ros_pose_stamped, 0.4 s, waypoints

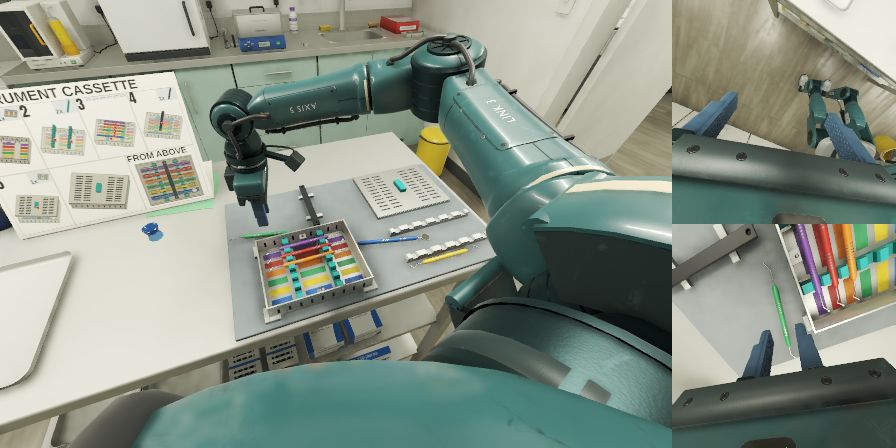R 510 -156 80, -1 0 -100, -89 46 1, 29. L 289 405 329, 0 0 -100, 0 -100 0, 110. Base. Head -35 46. Camera 95 -46 465, 57 -40 -72, -58 -81 0
right_pose: {position: {x: 0.5104, y: -0.1558, z: 0.0801}, orientation: {x: 0.521, y: -0.853, z: -0.002, w: 0.003}}
right_gripper: {position: 0.0287}
left_pose: {position: {x: 0.2885, y: 0.4045, z: 0.3286}, orientation: {x: -1.000, y: 0.000, z: -0.001, w: 0.000}}
left_gripper: {position: 0.1100}
base: {forward: 0.0000, left: 0.0000, turn_left: 0.000}
head: {pan: -0.619, tilt: 0.801}

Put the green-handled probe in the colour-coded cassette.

right_pose: {position: {x: 0.5166, y: -0.1544, z: 0.0772}, orientation: {x: 0.519, y: -0.855, z: 0.001, w: 0.000}}
left_pose: {position: {x: 0.2885, y: 0.4043, z: 0.3288}, orientation: {x: -1.000, y: 0.000, z: -0.001, w: 0.000}}
base: {forward: -0.0001, left: -0.0001, turn_left: 0.000}
